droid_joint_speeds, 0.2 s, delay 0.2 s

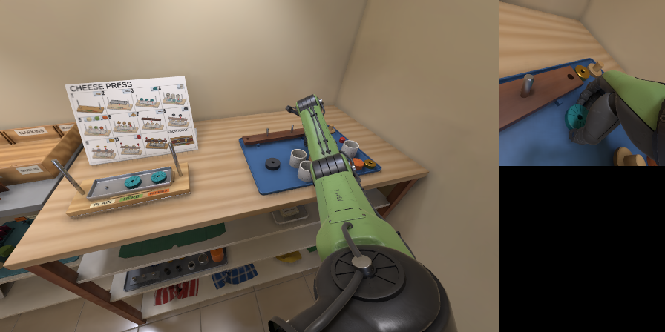R joints 52 50 46 -83 51, 505 -701 882, 0 -1 -100, 5 -100 1, 43, tips 15 17 124, 24 75 126, 6 75 125, -10 40 64. Torso joints 588. Base. Head -38 41. Camera 117 -52 1352, 59 -46 -66, -61 -79 0

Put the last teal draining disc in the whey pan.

[0.09, 0.03, 0.15, -0.19, -0.11, 0.72, 0.001, 0.006, 0.003, -0.001, -0.008, 0.004, 0.000, -0.009, -0.001, 0.000, 0.000, -0.006, 0.000, 0.000, 0.000, 0.00, 0.00, 0.00]
